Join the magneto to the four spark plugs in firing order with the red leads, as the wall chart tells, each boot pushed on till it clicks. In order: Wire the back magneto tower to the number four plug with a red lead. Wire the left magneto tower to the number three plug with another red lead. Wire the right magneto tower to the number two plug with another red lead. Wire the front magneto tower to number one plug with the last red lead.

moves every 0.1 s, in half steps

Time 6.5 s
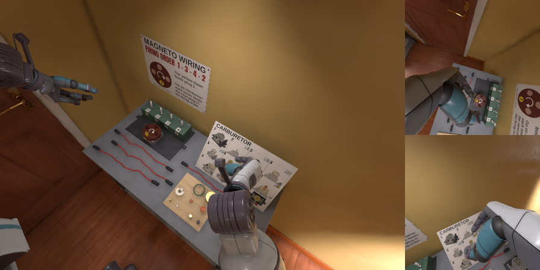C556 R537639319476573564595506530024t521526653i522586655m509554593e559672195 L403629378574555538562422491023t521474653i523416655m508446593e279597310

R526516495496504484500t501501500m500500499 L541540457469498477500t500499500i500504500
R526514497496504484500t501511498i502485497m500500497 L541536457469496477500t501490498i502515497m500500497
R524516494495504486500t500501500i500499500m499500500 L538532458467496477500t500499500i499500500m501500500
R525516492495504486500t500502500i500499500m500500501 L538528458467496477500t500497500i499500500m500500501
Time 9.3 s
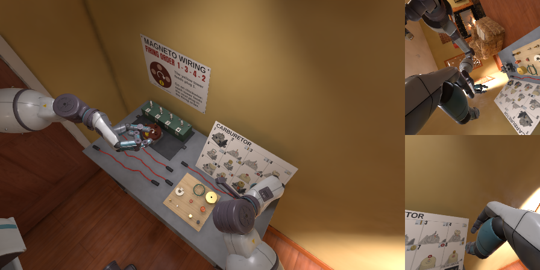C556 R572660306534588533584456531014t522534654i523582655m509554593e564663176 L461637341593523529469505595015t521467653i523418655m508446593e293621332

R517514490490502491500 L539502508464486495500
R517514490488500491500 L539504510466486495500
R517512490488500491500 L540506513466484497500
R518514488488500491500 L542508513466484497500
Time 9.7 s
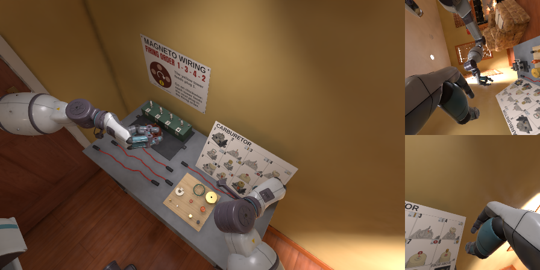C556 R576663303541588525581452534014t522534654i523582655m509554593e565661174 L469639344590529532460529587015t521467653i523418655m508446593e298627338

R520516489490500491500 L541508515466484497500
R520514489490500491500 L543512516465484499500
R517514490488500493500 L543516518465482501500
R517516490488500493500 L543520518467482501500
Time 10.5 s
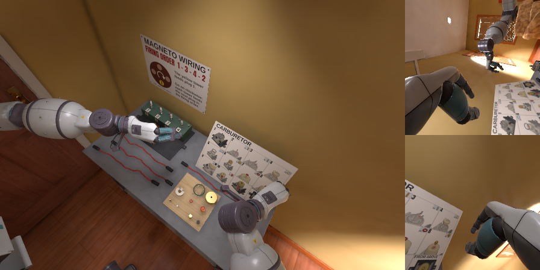C556 R583669298550586512576450542014t522534654i523582655m509554593e565660171 L486646350581546535442561555015t521467653i523418655m508446593e313633348

R518516488487498494500 L543536518469480506500e545498526
R520516489487498494500 L547540519468480510500e552500529
R520520489487500494500 L548548515468480512500e554500529
R518520488487500494500 L548548513470478513500
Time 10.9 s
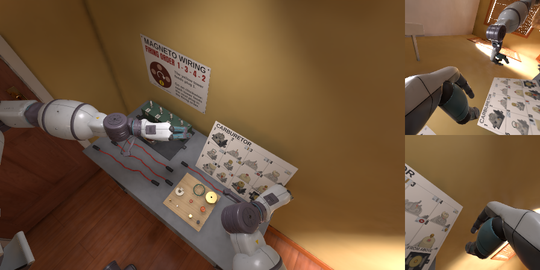C556 R587672295553584504574451547014t522534654i523582655m509554593e566659170 L495655354573559533432566531015t521467653i523418655m508446593e323633354

R518518486485498494500 L546552512472476513500
R520518487485498496500e502488492 L545554510473476516500
R518516488486500496500e503488495 L541550509477480515500
R510508492492500498500 L526532505487488511500
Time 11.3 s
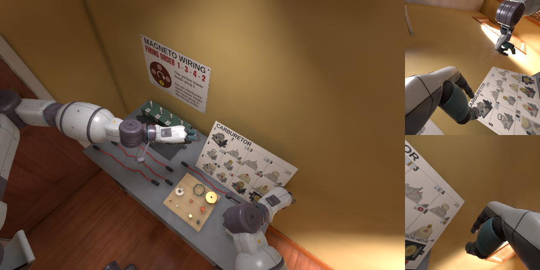C556 R591676292557582496572454552014t522534654i523582655m509554593e566658168 L504667356561573531422563507015t521467653i523418655m508446593e336633360

R503506497
L498498499500498500500
hold
hold
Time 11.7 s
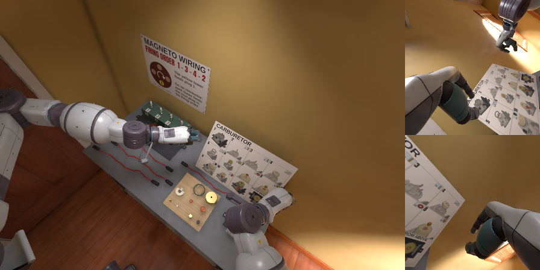C556 R591676292557582495571454553014t522534654i523582655m509554593e566658168 L504668356559574531421561504015t521467653i523418655m508446593e338633360

R509510496494500498500 L520526501492490508500
R517518490488500499500 L536552504483480516500
R523524485484498498500 L545566502480476521500e581498522
R523524485484498498500 L543566501481474524500e588496519
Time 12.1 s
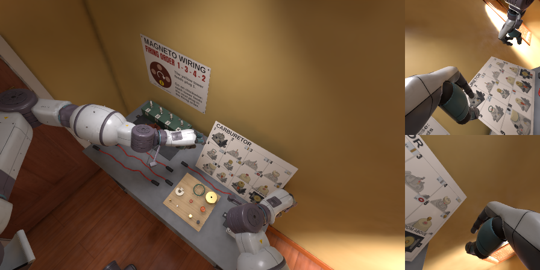C556 R594679290558581489571457556014t522534654i523582655m509554593e566657167 L510677357549582529416554489015t521467653i523418655m508446593e348634363

R521522485484498500500 L538562496483474524500e591498516
R519520484485500500500 L535560495487472525500e591500514
R519520484485500502500 L531556494491472527500e594498511
R519524484485498502500 L530556489492472529500e602500507
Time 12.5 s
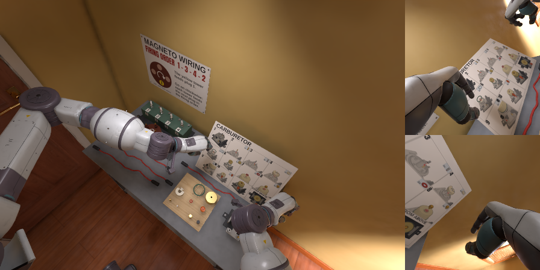C556 R598684286558579480570464561014t522534654i523582655m509554593e566657166 L516690356528592528412536468015t521467653i523418655m508446593e367634366

R521522485485498502500 L526550488497472528500e601498502
R519524482485500502500 L524544486500472529500
R519522482484500504500 L521536485503472528500
R519520482486500505500 L517530484505472528500
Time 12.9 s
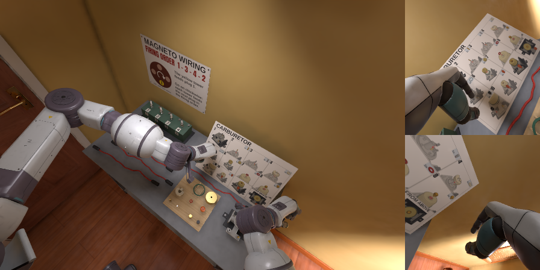C556 R602689282557578472570472565014t522534654i523582655m509554593e566656166 L520700353504596529415519451014t521467653i523418655m508446593e387634366

R519520482486500507500 L515522481509472529500
R517522484486500507500 L514516479511472528500
R515522483488498507500 L513506476514474526500e606484475
R515522483488498507500 L509500473516474527500e605482470
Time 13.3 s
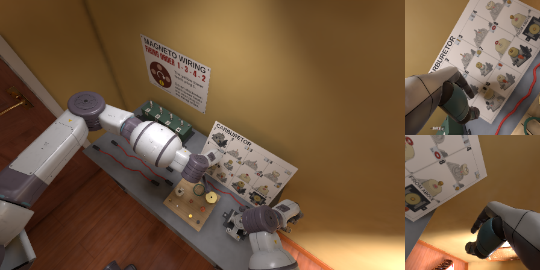C556 R606693279553577464571482568014t522534654i523582655m509554593e566656165 L521704350480592534424507436014t521467653i523418655m508446593e407632362

R515518483490500508500 L510490472518474526500e607482464
R512518485489500510500 L508484469520474526500
R515518483489500510500 L508482469520474524500e599476456
R512518485490500508500 L508482469519476524500e595460453
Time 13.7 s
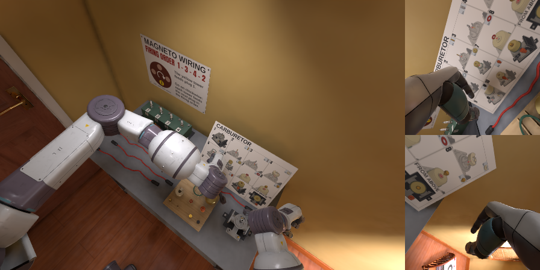C556 R609697275549577458572492569014t522534654i523582655m509554593e567655164 L522701344458582539436504423014t521467653i523418655m508446593e427629355

R509512490 L505486481514484516500e565462466
L502494492
R499496502500500500500
hold
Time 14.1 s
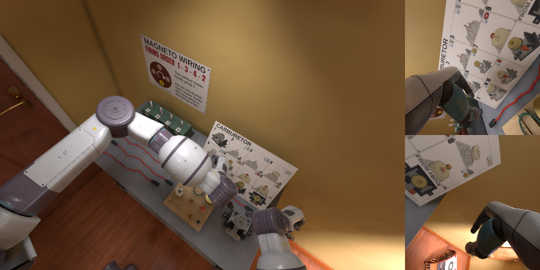C556 R610699273547576456572495569014t522534654i523582655m509554593e567655164 L522699342450576541441505419014t521467653i523418655m508446593e436624351

hold
hold
L502500499
R502502499 L502502499
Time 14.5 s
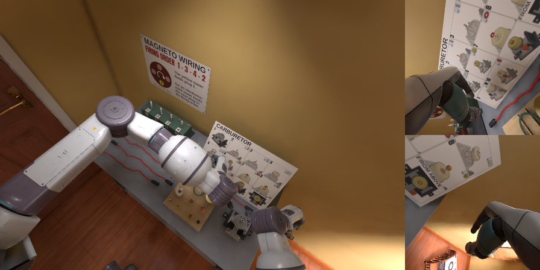C556 R610699274547576456572495569014t522534654i523582655m509554593e567655164 L522699342450576541441505419014t521467653i523418655m508446593e436624351

hold
hold
hold
hold
Le498510501
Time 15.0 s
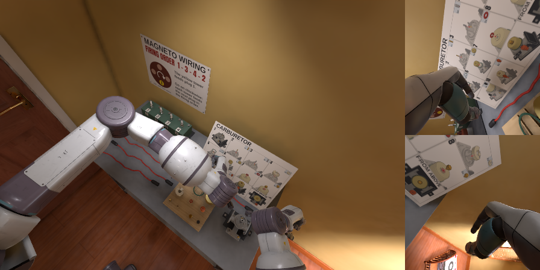C556 R610699273547576456572495569014t522534654i523582655m509554593e567656164 L522699342450576541441505419014t521467653i523418655m508446593e436624350

Le493528504
Le490544506
L499500502e488542505
Le493526502
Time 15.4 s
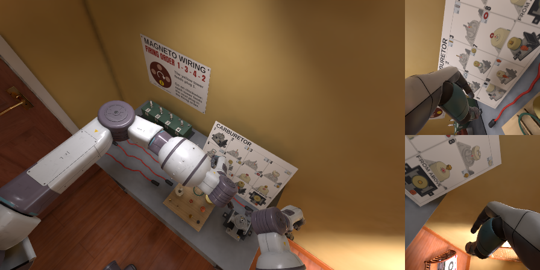C556 R610699273547576456572496569014t522534654i523582655m509554593e567655164 L522699342450576541441504419014t521467653i523418655m508446593e434632351

hold
hold
hold
hold
hold
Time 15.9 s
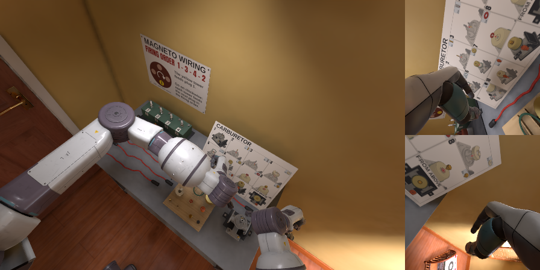C556 R610699273547576456572495569014t522534654i523582655m509554593e566655164 L522699342450576541441505419014t521467653i523418655m508446593e434633351

Re504484501
Re508466500
Re510454503
R498500499e510452503
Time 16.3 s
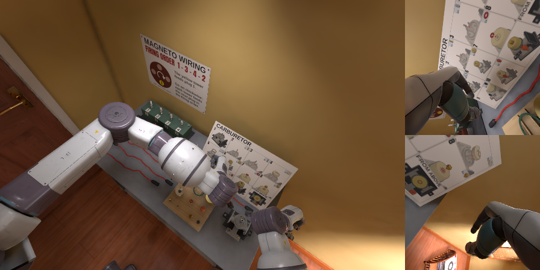C556 R610699273547576456572495569014t522534654i523582655m509554593e568650164 L522699342450576541441505419014t521467653i523418655m508446593e434633351

Re507452504
Re507452506
Re505452503
Re505454505
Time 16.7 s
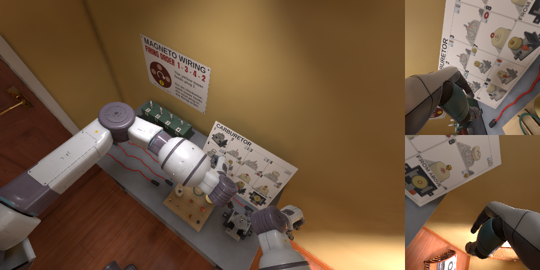C556 R610699273547576456572495569014t522534654i523582655m509554593e569640165 L522699342450576541441505419014t521467653i523418655m508446593e434633351

Re504452507
Re503452511
hold
hold
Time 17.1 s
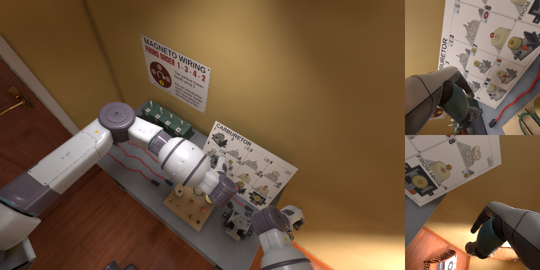C556 R610699273547576456572495569014t522534654i523582655m509554593e570631167 L522699342450576541441505419014t521467653i523418655m508446593e434633351

hold
hold
hold
hold
B499502501
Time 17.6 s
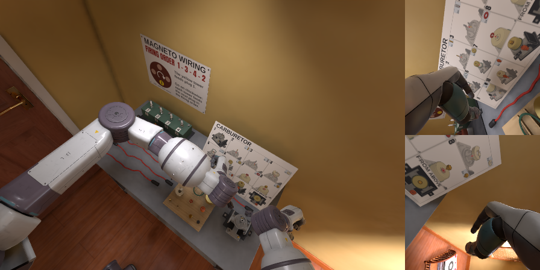C556 R610699273547576456572495569014t522534654i523582655m509554593e570631167 L522699342450576541441505419014t521467653i523418655m508446593e434633351

B497509503
B495517505
B493524507
B491529508
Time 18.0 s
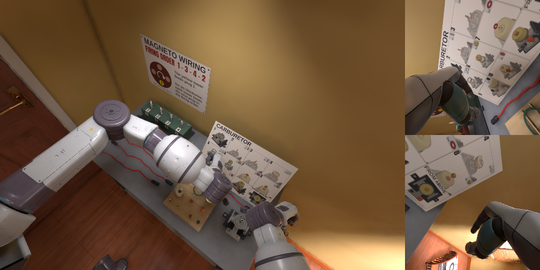C556 R604699279547577457571496570014t522534654i523582655m509554593e565631172 L516699346449576540442505418014t521467653i523418655m508446593e427633355

B490532509
B491531509
B492527508
B494521506
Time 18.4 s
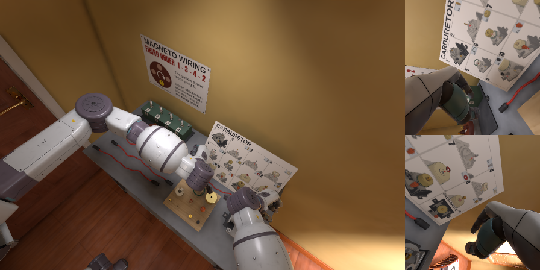C556 R589698291549576458570495572014t522534654i523582655m509554593e554631182 L499699356449576539444505417014t521467653i523418655m508446593e411633362

B496513504
hold
hold
hold
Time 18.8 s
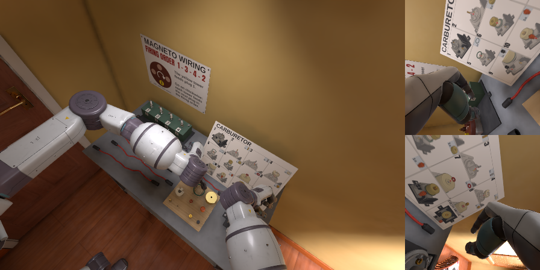C556 R586699294549576458569495572014t522534654i523582655m509554593e551631185 L495699358448576538445505417014t521467653i523418655m508446593e407633363

hold
hold
hold
hold
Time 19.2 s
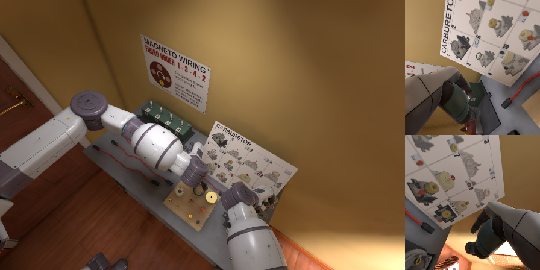C556 R586699293549576458569495572014t522534654i523582655m509554593e551631185 L495699358448576538445505417014t521467653i523418655m508446593e407633363

hold
hold
hold
R494510507500496500500 L500514516e498488501
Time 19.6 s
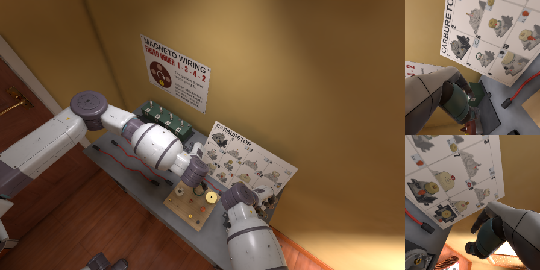C556 R586699293549576458569495572014t522534654i523582655m509554593e551631185 L496699358448576539445505417014t521467653i523418655m508446593e407633363

R486524515500492500500 L500528531e498480501
R472540526500492500500 L498546522e500496500
R460548533500492500500 L496556501e502518499
R456548532500492500500 L494552482
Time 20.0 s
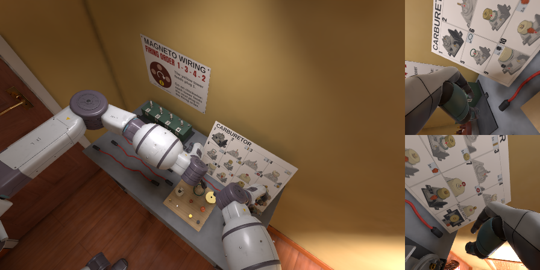C556 R581706298551576461565496576014t522534654i523582655m509554593e551634189 L495708361448576538445504417014t521467653i523418655m508446593e407632363

R462538527500494500500 L498530475
R475520516500496500500 L499512479
hold
R500500500
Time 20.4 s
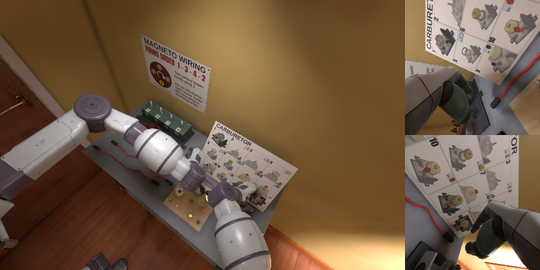C556 R575711302552576462563496578014t522534654i523582655m509554593e550637193 L495712358448576539445505417014t521467653i523418655m508446593e409635362

hold
hold
hold
R499498502
hold
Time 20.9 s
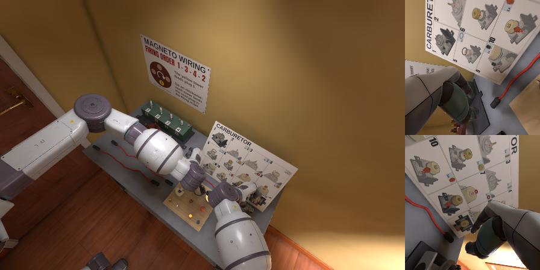C556 R575711302552576462563496578014t522534654i523582655m509554593e550637193 L495712358448576538445505417014t521467653i523418655m508446593e409635362

hold
hold
R498520499 L498518499500502500500
R498542499e498514508 L497540497500504500500
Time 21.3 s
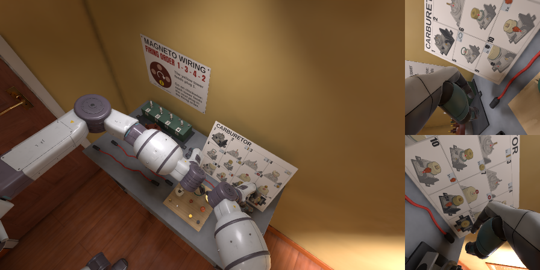C556 R575714302552576462563496578014t522534654i523582655m509554593e550638193 L494714357448576539444505417014t521467653i523418655m508446593e409636362

R496566499e497526512 L495564497500506500500
R498572501e495534511 L494572498500506500500
R496572499e495534511 L494570498
R500554500e495524511 L498552499
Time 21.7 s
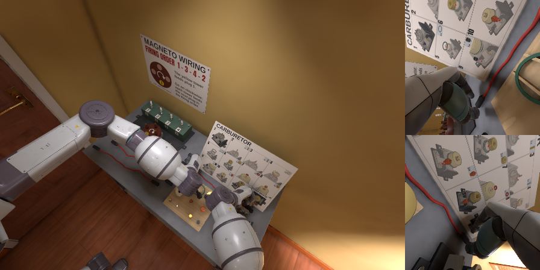C556 R575727302552576462563496578014t522534654i523582655m509554593e549644195 L493728357449576540442504419014t521467653i523418655m508446593e409643362

R498540499e496518507 L501540498
R498528499e497516503 L500528500
R500516500e499506502 L498516499
R500506500
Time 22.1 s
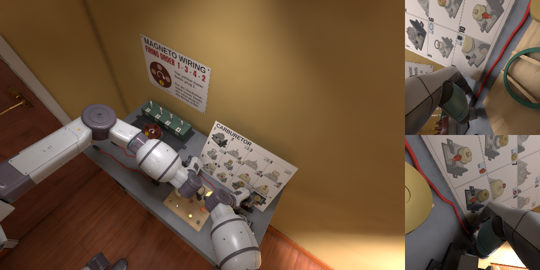C556 R574732302552576462563496578014t521534654i523582655m509554593e549647197 L494732357450576541442505419014t519466653i523417655m508446593e410646361

Lt503501500
Li500501500
Lt504501500
R504506499t502500499
R506508500t502503500i500499501 Lt504499500
R506508500500502500500t501506500i500496500 Lt502496500i500504500
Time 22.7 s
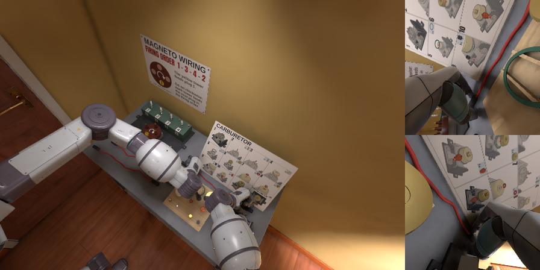C556 R575732302552576462563496578014t520534653i523582655m509554593e549647197 L494732357450576541441505419014t519466653i523417655m508446593e409646361

R504506499t502505500i501495500 Lt502497501
Rt502506500i501493500 Lt502497501i501505500
Rt502505500 Lt502496500i501506500
Rt501505500i501493499 Lt502494500i501507500
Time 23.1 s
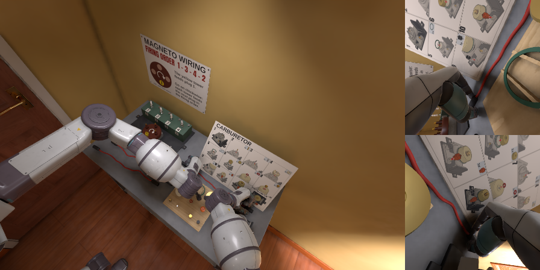C556 R575732302552576462563495577006t520540653i523578656m509554593e549647197 L494732357450576541442505419010t519463653i523419656m508446593e409646361

Rt501505500i501491499 Lt502494500i501508500
Rt501501500i501496499 L498508501t501495500i501509499
Rt502505498i502491497m500500499 Lt501495500i501511499
Rt502511496i502486495m500499496 Lt501497500i501508499
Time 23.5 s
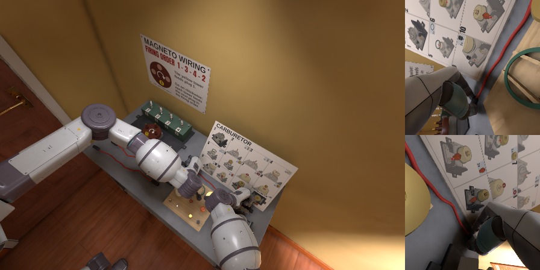C556 R575732302553576462563495577003t520542653i523576656m509554593e549647197 L494732357450576541442505419003t520458654i523422657m508446593e409646361

Rt503514496i503483495 Lt502495498i502511497m500500499
Rt502514496m500500496 Lt502490497i503516495m500501496
Rt502513496m500500496 Lt502486495i503520493
Rm500500496 Lm500500496
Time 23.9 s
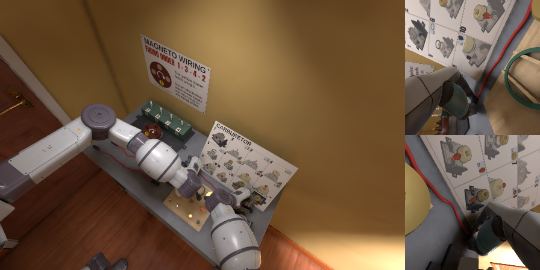C556 R575732302553576462563495577001t521543653i524575655m509554587e549647197 L494732357450576541442506419001t521457653i523424656m508446590e409646361

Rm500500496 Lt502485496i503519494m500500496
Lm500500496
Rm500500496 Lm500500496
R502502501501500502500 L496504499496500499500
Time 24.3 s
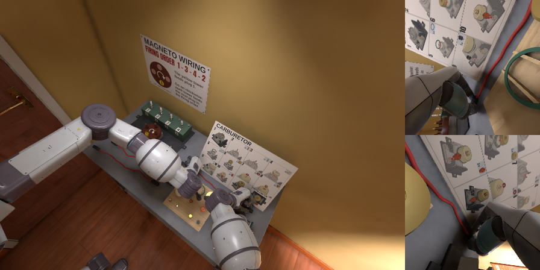C556 R575732302553576462563495577001t521543653i524575656m509554583e549647197 L494732357450576541442506419000t520456653i523424656m509446585e409646361

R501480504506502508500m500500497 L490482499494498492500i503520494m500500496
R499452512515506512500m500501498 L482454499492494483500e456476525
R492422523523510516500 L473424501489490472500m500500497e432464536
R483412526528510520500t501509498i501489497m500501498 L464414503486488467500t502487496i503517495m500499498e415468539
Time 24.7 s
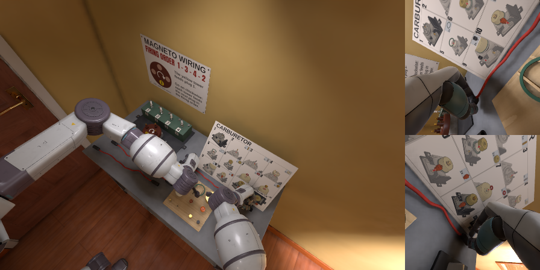C556 R575724305545583468566492574000t522549651i526565653m509555580e549644193 L491724357458583536445508417001t520457654i524425656m509446581e401642365

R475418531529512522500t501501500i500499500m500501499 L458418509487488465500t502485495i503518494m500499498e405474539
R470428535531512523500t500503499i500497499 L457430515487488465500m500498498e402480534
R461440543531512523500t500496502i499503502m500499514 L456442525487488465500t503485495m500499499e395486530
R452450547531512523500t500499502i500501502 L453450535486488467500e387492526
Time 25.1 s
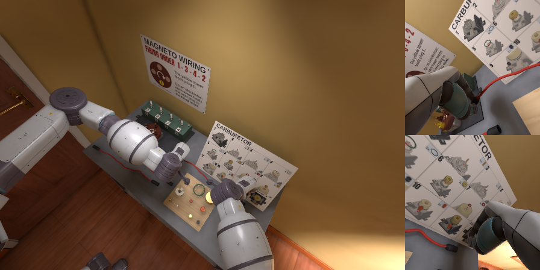C556 R567709313529594485574488566000t521548652i525567654m509555582e550641190 L483709359479595524455513412002t520458653i524426656m509444579e380638373

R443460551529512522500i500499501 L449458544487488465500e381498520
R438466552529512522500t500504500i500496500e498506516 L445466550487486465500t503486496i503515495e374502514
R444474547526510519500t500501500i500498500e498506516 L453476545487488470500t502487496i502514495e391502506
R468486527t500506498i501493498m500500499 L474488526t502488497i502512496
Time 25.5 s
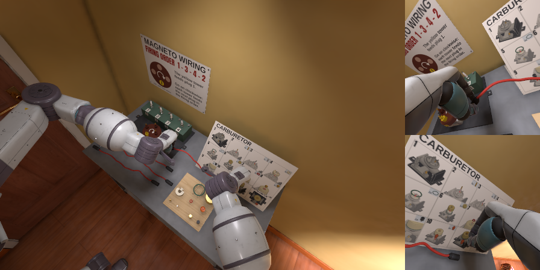C556 R555701324514599503581487557000t521548653i525566656m509555592e550642194 L474701368500599514466513407002t520458653i524426656m509444579e356637376

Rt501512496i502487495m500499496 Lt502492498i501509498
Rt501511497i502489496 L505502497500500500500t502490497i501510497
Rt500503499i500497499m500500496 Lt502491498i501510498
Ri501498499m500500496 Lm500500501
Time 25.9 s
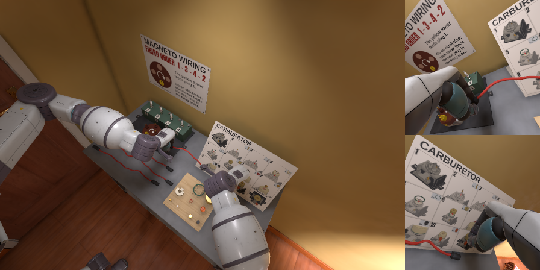C556 R554701325512599505582487556000t521549653i525565655m509554588e550642194 L473702369502599513467513407003t520458653i524425656m509444579e354637376

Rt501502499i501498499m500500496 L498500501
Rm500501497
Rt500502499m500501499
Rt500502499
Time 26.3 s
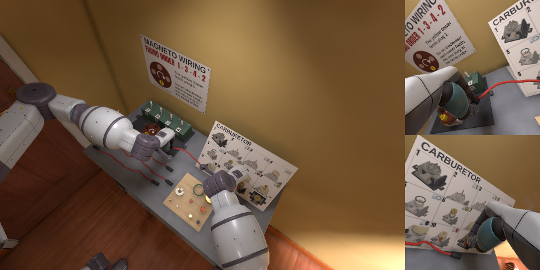C556 R553701325512599505582487556000t521549653i526566655m509555584e550642194 L473701369502599513467513407003t520458654i524426657m509444579e354637376

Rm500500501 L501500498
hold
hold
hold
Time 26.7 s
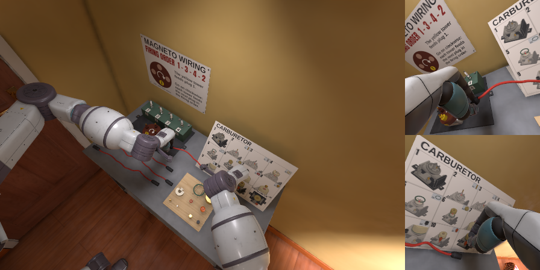C556 R553701325512599505582487556000t521549652i526565655m509555585e550642194 L473701369502599513467513407003t520458654i524426657m509444579e354637376

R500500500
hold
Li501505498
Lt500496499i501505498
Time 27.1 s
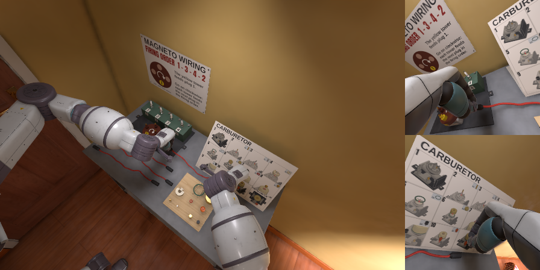C556 R554701325512599505582487556000t521549652i526565655m509555585e550642194 L473701369502599513467513407000t522451652i525434654m509444579e354637376

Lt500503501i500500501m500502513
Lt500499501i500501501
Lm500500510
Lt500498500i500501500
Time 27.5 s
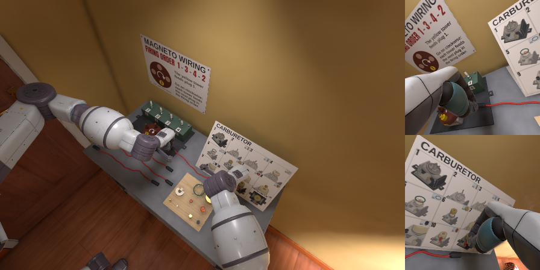C556 R553701325512599505582487556000t521549652i526565655m509555585e550642194 L473701369502599513467513407000t522452653i525434655m509446592e354637376

Rt500500499i499500500m500500501 L501504511502504507500t500504500i499493500
Rt500493500i499508501m500499504 L503512526508508517500t500507500i499491500
Rt500486501i498517501m500500507 L504516530510512525500t500510500i498487500
Rt500486501i498516500m500500507 L505518526511514528500t500511500i499489500
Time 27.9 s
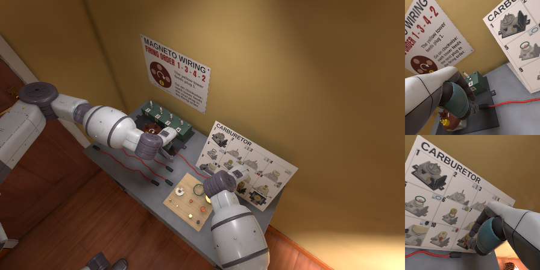C556 R553701325512599505582487556001t521542653i524573656m509554589e550642194 L473703373492598518461513409003t522458653i524425655m509445593e357637376

Rm500500504 L506514522513514528500
L506512518513514528500e544482497
L504510516513514528500
L505512514513516528500
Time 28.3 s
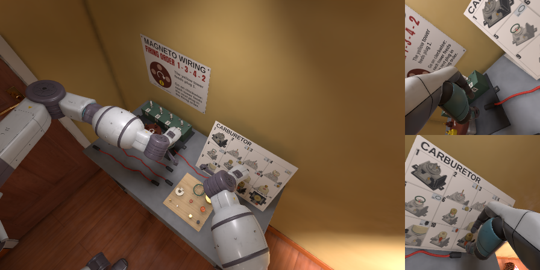C556 R553701325512599505582487556015t521533653i523583655m509554593e550642194 L473706377475593528449512415014t521466653i523418655m509445593e365633375

L505514514513516530500
L504514516513514530500
L504514518513514528500
L504514518513514528500e539486494
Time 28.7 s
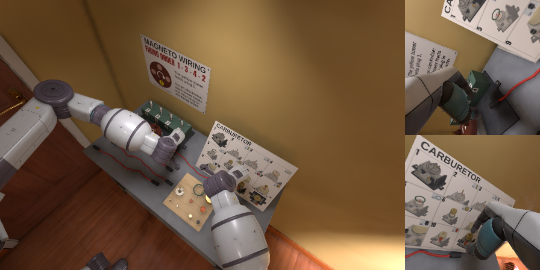C556 R554701325512599505582487556015t521533653i523583655m509554593e550642194 L473708381460583540438507422014t521466653i523418655m509445593e373632374

L500512515509510521500
L500504506504506509500
Rt500501500 L499502502501502502500
hold
